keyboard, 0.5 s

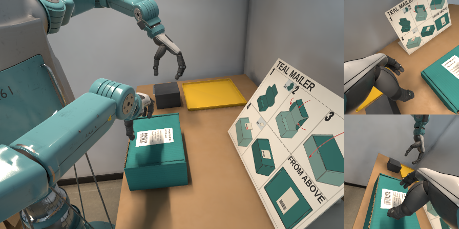R -123 348 539, -10 95 28, 38 -22 90, 72, tips 15 2 124, 21 89 125, 4 90 125. L -45 300 782, -25 93 -26, -97 -25 2, 59, tips 15 -10 125, 22 -84 126, 4 -84 125. Base. Camera 512, -5 52 86, 100 9 0

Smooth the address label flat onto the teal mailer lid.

R> a5 r20 s106 i2 e17 j3 x2
